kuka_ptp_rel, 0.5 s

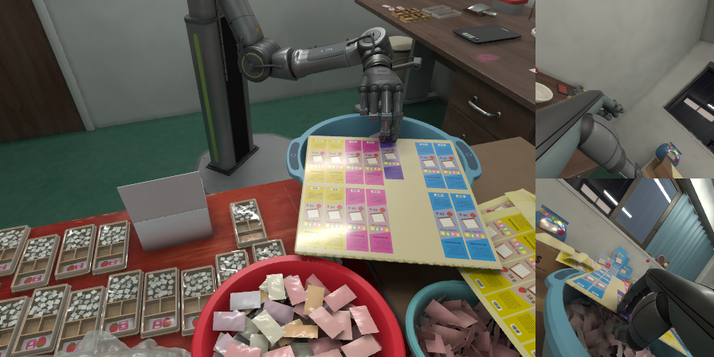R joints 22 2 87 -64 -78 69, 695 -421 144, 27 -51 -81, 32 -75 58, 26, tips 18 29 147, 26 70 149, 5 75 149, -12 48 79, -26 47 71. L joints 7 43 104 80 -22 47, 673 372 341, 48 -87 -12, -88 -46 -11, 114, tips 18 13 147, 25 -124 148, 5 -124 149, -15 -125 145, -33 -123 122. Torso joints 775. Camera 865 -1139 601, -44 64 -63, 85 53 -6

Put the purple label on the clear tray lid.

R: PTP_REL {A1 0.01, A2 -0.33, A3 -0.16, A4 -0.36, A5 0.05, A6 0.15}
R: GRIP(23.8)
